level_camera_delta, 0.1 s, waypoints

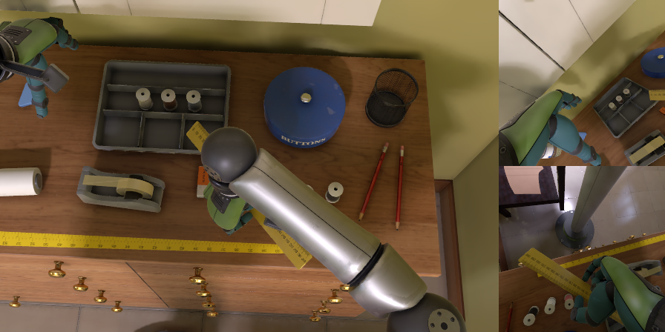R 22 901 279, 51 80 32, -62 60 -51, 18, tips 17 23 107, 18 68 108, 6 45 63, -10 43 57, -22 41 52. L -279 726 426, 0 100 0, -22 0 -97, 96, tips 15 12 123, 21 -106 124, 4 -106 125, -13 -107 122, -28 -104 102. Camera 1035, 1 93 36, 100 -1 0

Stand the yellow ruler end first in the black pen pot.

R516482516504482483485t500509497i501490496m500500500r500500500l500500500 L500500500
